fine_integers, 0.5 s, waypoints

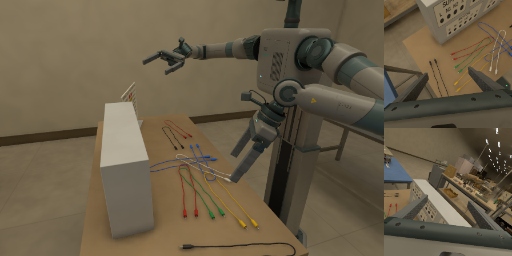R 635 -222 487, 76 60 -23, 65 -72 27, 128. L 511 393 277, 38 -22 -90, -48 -87 0, 128. Base. Camera 826 902 646, -30 -87 -40, -95 32 1
63450,-22210,48739,-20402,-10444,-17772,12800,51145,39317,27686,28577,-7376,6616,12800,0,0,0

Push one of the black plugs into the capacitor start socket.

59652,-31301,38468,-25254,-6314,-13216,12800,51144,39321,27697,28575,-7370,6619,12800,2,17,2
